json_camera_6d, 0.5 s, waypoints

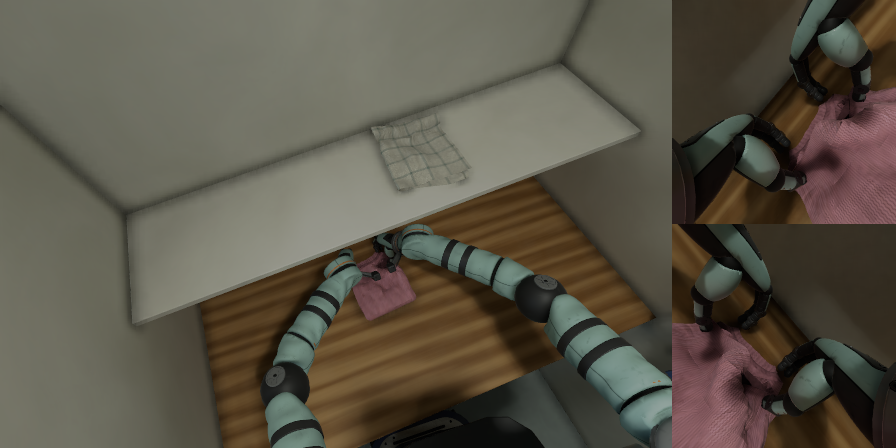R 141 91 1072, 3 60 80, -55 -66 51, 38, tips 13 14 105, 18 64 105, 3 65 105. L 45 131 1063, 18 53 83, 16 82 -56, 38, tips 13 -14 105, 18 -65 105, 3 -65 105. Base. Camera 1003, -11 -51 -85
{"right": {"position": [0.141, 0.091, 1.072], "rotation": [-0.836, 0.454, -0.309, -0.548, -0.660, 0.514], "gripper": 0.038, "thumb": [0.013, 0.014, 0.105], "index": [0.018, 0.064, 0.105], "middle": [0.003, 0.065, 0.105]}, "left": {"position": [0.045, 0.131, 1.063], "rotation": [0.970, -0.235, -0.063, 0.162, 0.815, -0.556], "gripper": 0.038, "thumb": [0.013, -0.014, 0.105], "index": [0.018, -0.065, 0.105], "middle": [0.003, -0.065, 0.105]}, "base": [0.000, 0.000, 0.000]}

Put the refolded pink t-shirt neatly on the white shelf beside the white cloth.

{"right": {"position": [0.140, 0.093, 1.087], "rotation": [-0.836, 0.454, -0.308, -0.548, -0.661, 0.513], "gripper": 0.038, "thumb": [0.013, 0.014, 0.104], "index": [0.018, 0.065, 0.105], "middle": [0.003, 0.065, 0.105]}, "left": {"position": [0.045, 0.131, 1.074], "rotation": [0.970, -0.235, -0.062, 0.162, 0.816, -0.555], "gripper": 0.038, "thumb": [0.013, -0.014, 0.105], "index": [0.018, -0.065, 0.105], "middle": [0.003, -0.065, 0.105]}, "base": [0.000, 0.000, 0.000]}
